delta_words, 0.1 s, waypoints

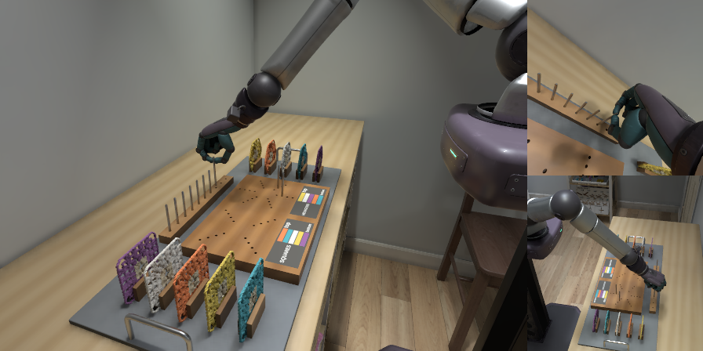R -128 322 751, -9 100 3, -94 -10 33, 0, tips 18 37 106, 19 53 107, 7 44 68, -10 40 60, -21 40 55. Base. Camera 421, 0 43 90, 100 0 0

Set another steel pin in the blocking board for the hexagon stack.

R right 28 up 17 near 16 tipright 1t501503498i501497498m500500498r500500499l500500499 B500500500
